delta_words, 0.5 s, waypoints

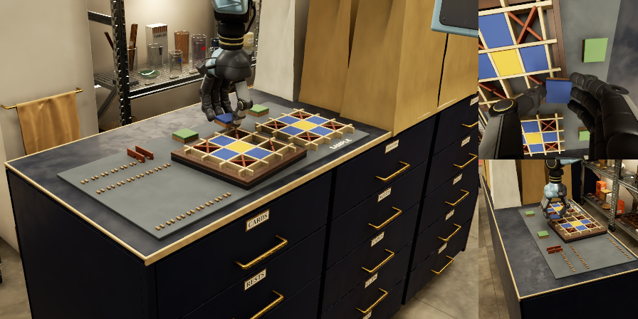R -18 489 1313, -3 100 3, -64 -4 77, 43, tips 0 -33 175, 30 30 177, 0 33 178, -30 31 178. Base. Camera 574, 1 42 91, 100 -2 0

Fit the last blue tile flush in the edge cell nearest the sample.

R right 66 down 11 near 65 ccw 11 close 15t500521494i500492498m500486497r500489498
